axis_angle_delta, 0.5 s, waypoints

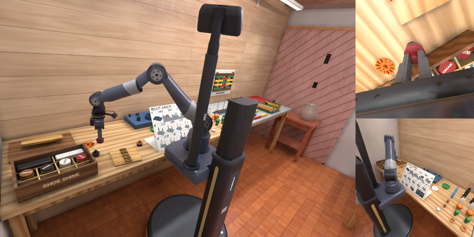R 378 469 136, 0 0 -100, -96 27 0, 15. Base. Camera -564 744 688, 68 -61 -39, -62 -77 12

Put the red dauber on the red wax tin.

position: -11.0 10.9 -0.4; rotation: 0.40 0.01 -0.91 1.1; gripper: 0.9
base: 0.0 0.0 0.0
